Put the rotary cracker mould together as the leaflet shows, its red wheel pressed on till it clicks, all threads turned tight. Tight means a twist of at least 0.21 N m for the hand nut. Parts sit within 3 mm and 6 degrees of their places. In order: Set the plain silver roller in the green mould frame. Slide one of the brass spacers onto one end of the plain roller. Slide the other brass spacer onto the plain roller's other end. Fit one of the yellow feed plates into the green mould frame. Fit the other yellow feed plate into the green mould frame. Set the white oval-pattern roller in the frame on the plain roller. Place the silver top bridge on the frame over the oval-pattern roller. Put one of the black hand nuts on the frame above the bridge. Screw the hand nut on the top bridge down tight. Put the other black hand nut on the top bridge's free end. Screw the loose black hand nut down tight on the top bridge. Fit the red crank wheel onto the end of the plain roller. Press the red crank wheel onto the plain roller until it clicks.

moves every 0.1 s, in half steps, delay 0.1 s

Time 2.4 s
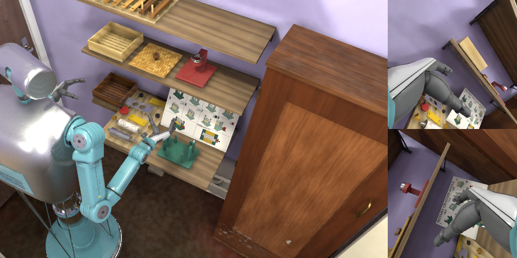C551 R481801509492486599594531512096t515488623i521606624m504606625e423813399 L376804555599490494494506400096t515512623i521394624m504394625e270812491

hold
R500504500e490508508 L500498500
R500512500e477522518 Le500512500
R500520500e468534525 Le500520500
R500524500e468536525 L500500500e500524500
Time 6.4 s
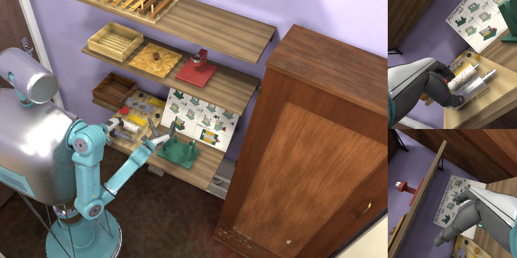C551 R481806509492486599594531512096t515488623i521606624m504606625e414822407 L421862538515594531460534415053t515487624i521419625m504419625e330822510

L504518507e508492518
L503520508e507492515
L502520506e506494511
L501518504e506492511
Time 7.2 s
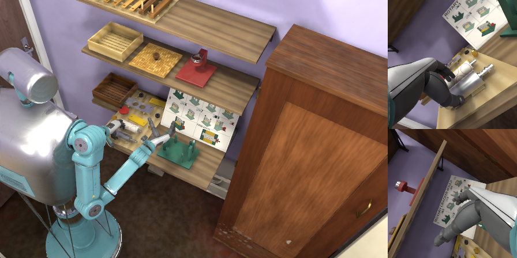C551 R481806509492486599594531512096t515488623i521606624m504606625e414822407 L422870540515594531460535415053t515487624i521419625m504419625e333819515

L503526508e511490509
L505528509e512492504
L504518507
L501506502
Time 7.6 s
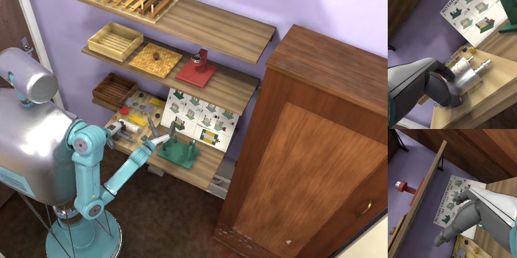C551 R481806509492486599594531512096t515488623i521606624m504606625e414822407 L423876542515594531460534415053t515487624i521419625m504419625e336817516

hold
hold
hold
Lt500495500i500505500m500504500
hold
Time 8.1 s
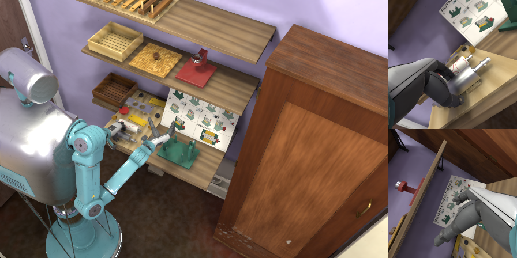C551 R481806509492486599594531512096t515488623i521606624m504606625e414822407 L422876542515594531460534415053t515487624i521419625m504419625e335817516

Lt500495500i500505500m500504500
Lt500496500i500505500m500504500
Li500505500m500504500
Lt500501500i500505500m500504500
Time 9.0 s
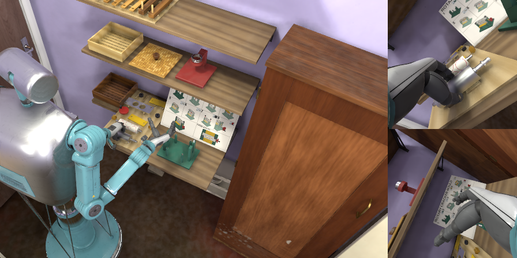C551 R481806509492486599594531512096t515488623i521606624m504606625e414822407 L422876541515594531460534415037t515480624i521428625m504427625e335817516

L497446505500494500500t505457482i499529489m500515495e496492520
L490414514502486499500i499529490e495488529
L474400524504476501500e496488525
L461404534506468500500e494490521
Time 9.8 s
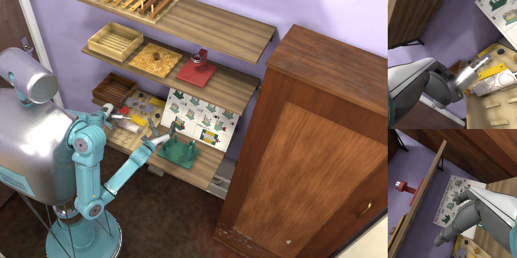C551 R481806509491486599594531512096t515488623i521606624m504606625e414822407 L408846555503592538492539408037t516479624i519428625m503428625e332814525

L431448565504466501500
L435458562504468501500
L445470555504472501500
L462482538504480499500
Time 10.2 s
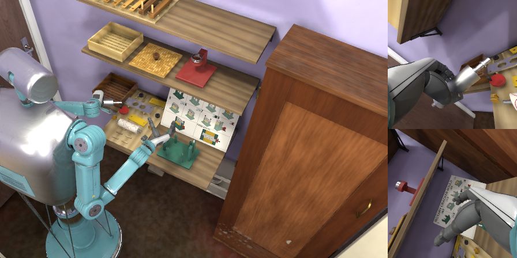C551 R481806509491486599594531512096t515488623i521606624m504606625e414822407 L394837568494591541512541410037t515479624i521428625m503427625e327812529

L482492517502490499500
hold
hold
hold
L500496500 B500500499
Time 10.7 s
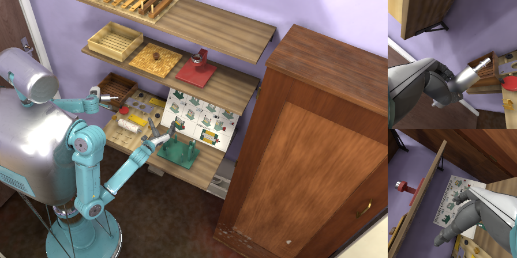C551 R481806509492486599594531512096t515488623i521606624m504606625e414822407 L392837570493591541517542411037t515479624i521428625m503427625e327812530

B502497493
B505491482
B508484469
L506498498 B511477457
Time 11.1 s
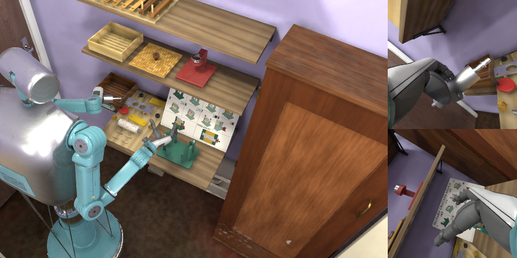C551 R490806501498486599595531506096t515488623i521606624m504606625e415822405 L405836569496591541510542410037t515479624i521428625m503427625e335812532

B514472447
B516468438
Lt503457482m501515495 B517465432
B517463428
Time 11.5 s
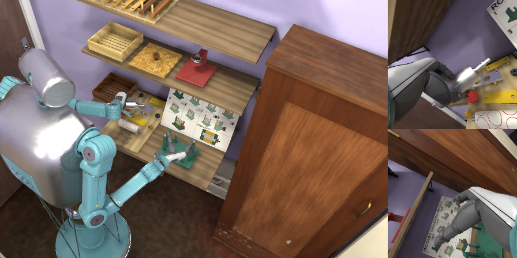C551 R510806479515487598594531490096t515488623i521606624m504606625e421822395 L438837560502591542495542409037t515479624i521428625m503427625e365812535

B517462426
B518462426
B517464429
B516467435
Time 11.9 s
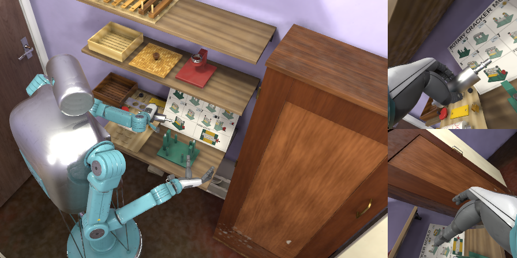C551 R530806444537487592590532469096t515488623i521606624m504606625e424822383 L478837539512591540475542413037t514479624i521428625m504427625e402812532

B514470442
B512475451
B510481462
B507487475
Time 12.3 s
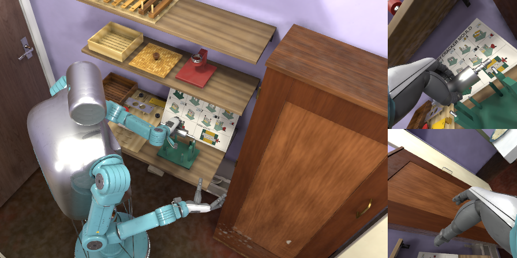C551 R539807417550486585584532455096t515488623i521606624m504606625e425822374 L503837519518591538461542418037t514479624i521428625m504427625e426812524

B503494487
hold
hold
hold
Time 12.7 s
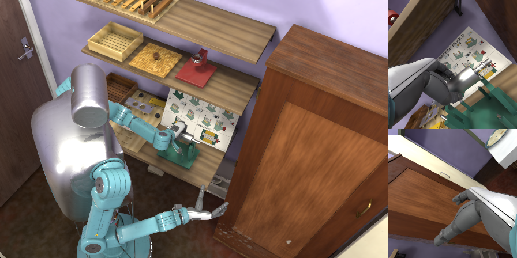C551 R540806414552486584583531453096t515488623i521606624m504606625e425822373 L505837517519591537460542419037t513479624i521428625m504427625e429812523

hold
hold
hold
Lt506457483i499529490m501516495
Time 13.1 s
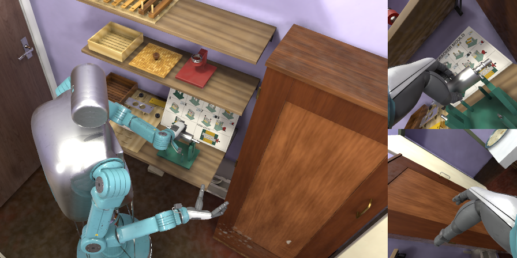C551 R540806414552486584583531453096t515488623i521606624m504606625e425822373 L505837517519591537460542419037t513479624i521428625m504427625e429812523

hold
hold
L493528504499496498500
L487554511498492494500
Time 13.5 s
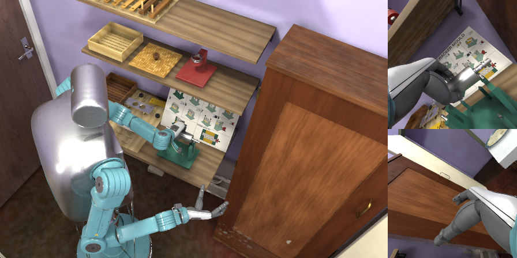C551 R540806414552486584583531453096t515488623i521606624m504606625e425822373 L505839517519591537460542418037t514480624i520428625m504428625e428813523

L489550510
L497528503
L499514498
L499510496
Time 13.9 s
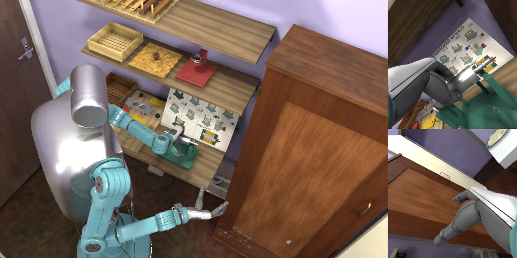C551 R540806414552486584583531453096t515488623i521606624m504606625e425822373 L504847518519591537463542417037t514480624i520428625m504428625e425815522

L499508498
L500508500
L500510500
L499514498
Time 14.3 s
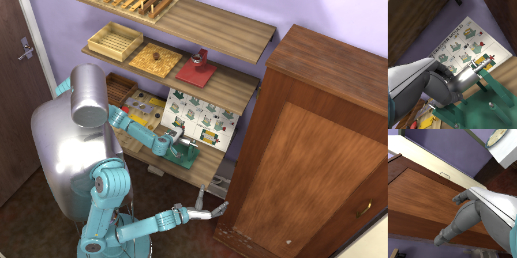C551 R540806414552486584583531453096t515488623i521606624m504606625e425822373 L504850519520591537463542417037t514480624i520428625m504428625e424816521

L499526498
L497538499500498500500
L497546499e499504490
L499546498e501502489
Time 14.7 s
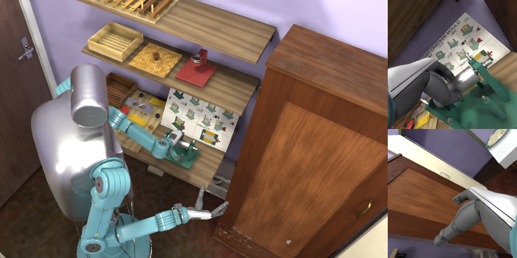C551 R540806414552486584583531453096t515488623i521606624m504606625e425822373 L504858519519591538464542417037t513480624i520428625m504427625e424817519

L501540497e501504489
L499532498e499504490
L499520498
L499510498
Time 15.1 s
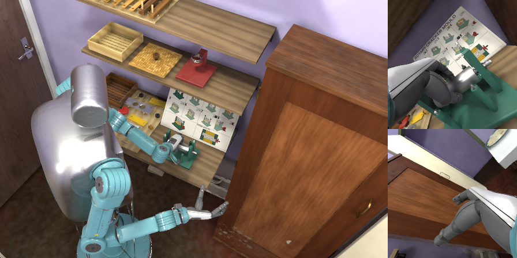C551 R540806414553486584583531453096t515488623i521606624m504606625e425822373 L504865518519591537464542417037t513480624i520429625m504427625e424817517

L499506498t507456482
hold
L499500498
hold
hold
L500498500
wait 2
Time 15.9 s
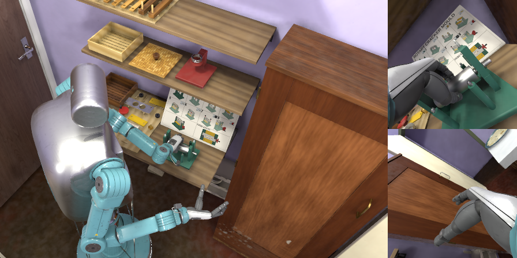C551 R540806414552486584583531453096t515488623i521606624m504606625e425822373 L504866518519591537464542417038t513480624i520428625m504427625e424818516

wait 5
L500500500t505468490i500521494m500511496
Lt501490498i500506499m500503499
Lt500501500i500499500m500499500
Lt500501500i500499500m500499500
Lt500501500i500498500m500498500
Lt500501500i500498500m500498500
Lt501506500i500494500m500494500
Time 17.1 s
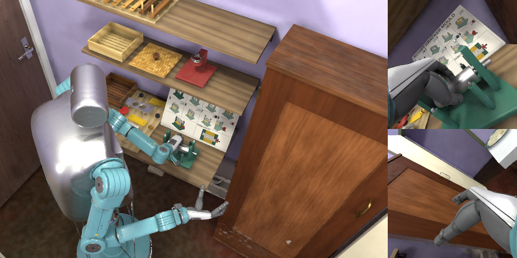C551 R540806414552486584583531453096t515488623i521606624m504606625e425822373 L504866518519591537464542417043t513483624i520425626m504424625e424818516

Lt502509500i500491500m500491500
Lt501506500i500494500m500494500
Lt501502500i501498500m500498500
L497492497m500501500
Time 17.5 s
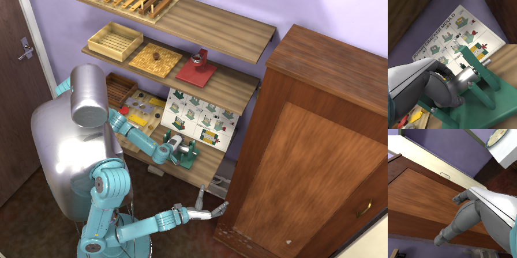C551 R540806414552486584583531453096t515488623i521606624m504606625e425822373 L504866518519591537464542417057t515490624i521418626m504417625e424818516

L487464486501500497500t501499500
L471434478501502496500
L451418481500502494500t500499500
L435414490501502491500e464504542
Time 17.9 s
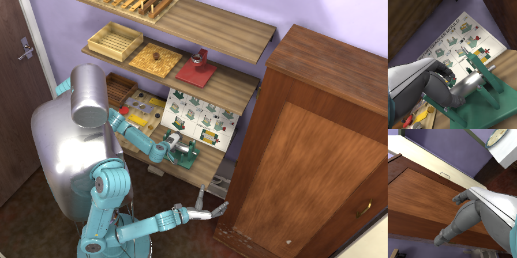C551 R540806414552486584583531453096t515488623i521606624m504606625e425822373 L497852515524590537465544417056t515489624i521418626m504418625e420819520

L424418500502502493500e450508538
L417426509503502497500e431518521
L410438520502502499500e412524509
L405450530503502501500e398522505
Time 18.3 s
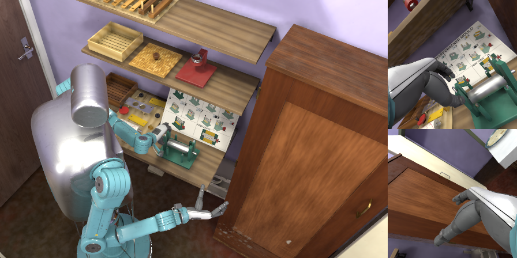C551 R540806414552486584583531454096t515488623i521606624m504606625e425822373 L479837517527589537464545418055t515489624i521418626m504418625e406822525

L403464543501502504500e387514502
L402478552500502506500e376506502
L403494558500502506500e368494502
L407506561499502509500e364480504
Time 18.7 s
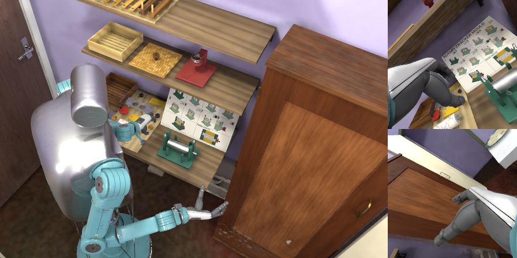C551 R540806414552486584583531454096t515488623i521606624m504606625e425822373 L461833526524590536461543419055t515489624i521418626m504418625e380823526

L409516567499502509500e372458522
L414524569498502507500
L418532570497502505500
L420536569497502505500
